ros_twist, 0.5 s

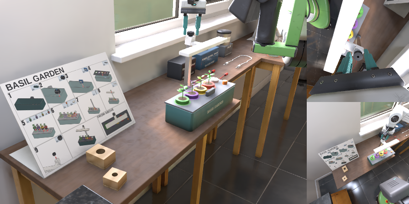R 732 -192 333, 0 0 -100, 94 35 0, 38. Base. Camera 423 976 604, 33 -83 -44, -93 -38 2

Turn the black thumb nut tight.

twist: {linear: {x: 0.000, y: 0.000, z: 0.000}, angular: {x: 0.00, y: 0.00, z: 0.00}}
gripper: {position: 0.015}
cmd_vel: {linear: {x: 0.000, y: 0.000}, angular: {z: 0.000}}
